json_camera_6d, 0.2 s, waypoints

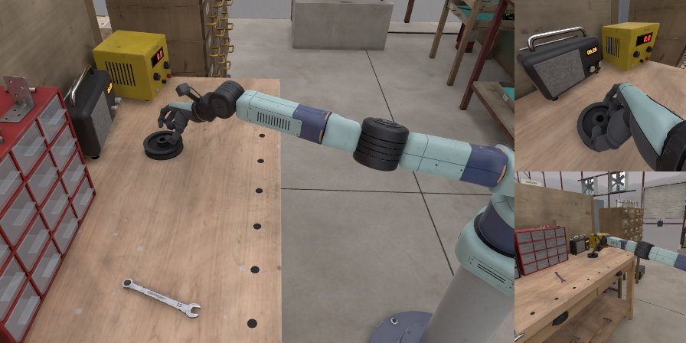R -262 -102 1127, -62 73 29, -45 -63 63, 30, tips 15 16 107, 16 79 108, 6 44 74, -10 40 66, -21 39 59. Camera 705, 0 -76 -65
{"arm": {"position": [-0.262, -0.102, 1.127], "rotation": [-0.649, -0.261, -0.715, -0.445, -0.632, 0.635], "gripper": 0.030, "thumb": [0.015, 0.016, 0.107], "index": [0.016, 0.079, 0.108], "middle": [0.006, 0.044, 0.074], "ring": [-0.010, 0.040, 0.066], "little": [-0.021, 0.039, 0.059]}}

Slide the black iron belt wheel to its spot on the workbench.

{"arm": {"position": [-0.267, -0.095, 1.133], "rotation": [-0.649, -0.261, -0.715, -0.445, -0.632, 0.635], "gripper": 0.031, "thumb": [0.015, 0.016, 0.107], "index": [0.016, 0.079, 0.107], "middle": [0.006, 0.044, 0.074], "ring": [-0.010, 0.040, 0.066], "little": [-0.022, 0.039, 0.060]}}
